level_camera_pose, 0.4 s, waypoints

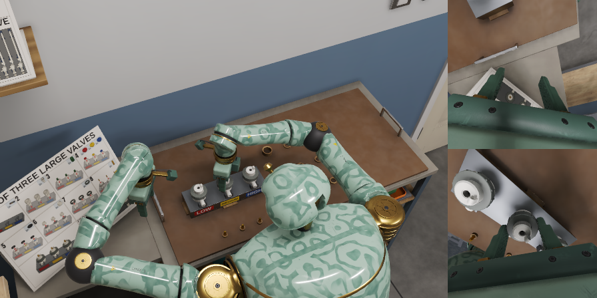R 10 1254 891, 0 100 -1, 23 1 97, 52. L -219 1201 772, 0 100 0, -17 0 -99, 62. Base. Camera 1348, 0 78 63, 100 -1 0
R502813473500600499523501597052 L445800443500600500483500401062 B500500500

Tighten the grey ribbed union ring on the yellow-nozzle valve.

R502814473500600499523501597063 B501499500
